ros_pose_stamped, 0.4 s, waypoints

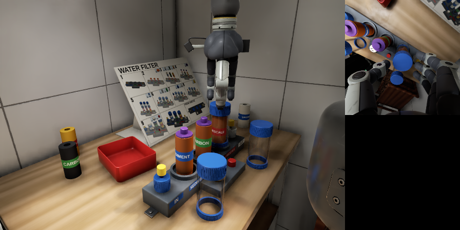R 566 0 917, 0 0 -100, 87 -49 0, 64, tips 0 -44 175, 30 42 178, 0 43 178, -30 42 178. Camera 41 310 1081, 90 -28 -34, -31 -95 -3
pose: {position: {x: 0.5655, y: 0.0004, z: 0.9171}, orientation: {x: -0.864, y: -0.504, z: 0.001, w: 0.000}}
gripper: {position: 0.0638}
thumb: {thumb_x: 0.0000, thumb_y: -0.0444, thumb_z: 0.1755}
index: {index_x: 0.0303, index_y: 0.0423, index_z: 0.1782}
middle: {middle_x: 0.0000, middle_y: 0.0427, middle_z: 0.1781}
ring: {ring_x: -0.0303, ring_y: 0.0422, ring_z: 0.1776}

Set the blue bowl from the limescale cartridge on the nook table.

pose: {position: {x: 0.5651, y: 0.0005, z: 0.9167}, orientation: {x: -0.997, y: -0.083, z: 0.001, w: 0.002}}
gripper: {position: 0.0631}
thumb: {thumb_x: 0.0000, thumb_y: -0.0439, thumb_z: 0.1754}
index: {index_x: 0.0303, index_y: 0.0422, index_z: 0.1782}
middle: {middle_x: 0.0000, middle_y: 0.0426, middle_z: 0.1780}
ring: {ring_x: -0.0303, ring_y: 0.0424, ring_z: 0.1776}
